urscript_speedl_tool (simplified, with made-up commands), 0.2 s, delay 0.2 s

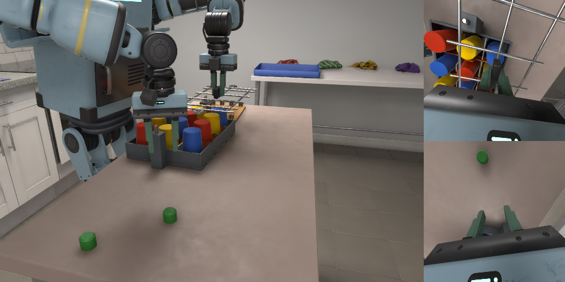R -110 268 637, 0 100 0, -99 0 -16, 42. L 20 229 997, 0 100 0, 94 0 -34, 15. Base. Camera 386, 0 37 93, 100 1 0

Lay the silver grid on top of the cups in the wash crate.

right: speedl(in_tool([0.191, -0.008, 0.107, 0.00, 0.00, 0.00]), a=5)
right: rq_move(158)
left: speedl(in_tool([-0.167, -0.131, -0.012, 0.00, 0.01, 0.02]), a=5)
left: rq_move(255)
set_base([0.000, 0.000, 0.00])
